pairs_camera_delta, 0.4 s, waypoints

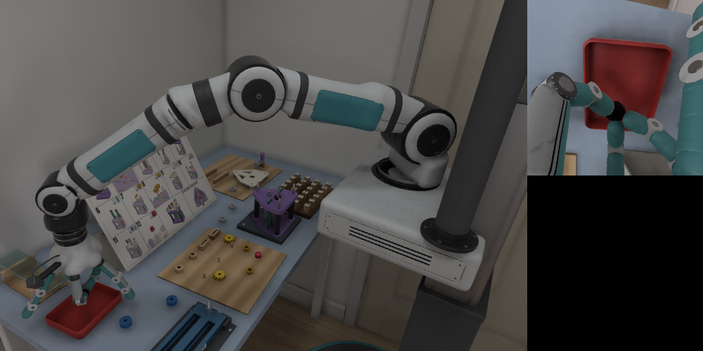R -389 256 810, -5 89 46, -32 -45 83, 15, tips 0 -16 132, 102 -33 138, 10 12 133, -8 12 133, -94 -31 143. Base. Camera 686, 5 -88 -46

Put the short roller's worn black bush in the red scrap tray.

position x=-3 y=+33 z=+20 grip=-15 thumb thumb_x=+0 thumb_y=+4 thumb_z=-3 index index_x=+0 index_y=+0 index_z=+0 middle middle_x=-2 middle_y=-3 middle_z=-2 ring ring_x=+2 ring_y=-3 ring_z=-3 little little_x=+0 little_y=+0 little_z=+0 | base forward=+0 left=+0 turn_left=+0.0
